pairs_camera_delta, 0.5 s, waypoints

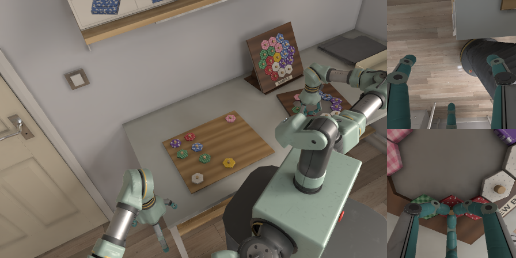R 556 -73 1349, 13 71 69, 20 67 -72, 8, tips 0 -12 132, 11 6 132, -10 6 132. L -115 312 887, 14 70 70, 61 -61 50, 142, tips 0 82 147, 71 -41 147, -71 -41 147. Base. Camera 1781, -14 -70 -70

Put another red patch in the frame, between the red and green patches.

R: position x=-1 y=+1 z=+0 rotation rx=-0.1 ry=+0.0 rz=-0.1 grip=+15 thumb thumb_x=+0 thumb_y=-8 thumb_z=+0 index index_x=+6 index_y=+4 index_z=+0 middle middle_x=-6 middle_y=+4 middle_z=+0 | L: position x=+0 y=+0 z=+0 | base forward=+0 left=+0 turn_left=+0.0
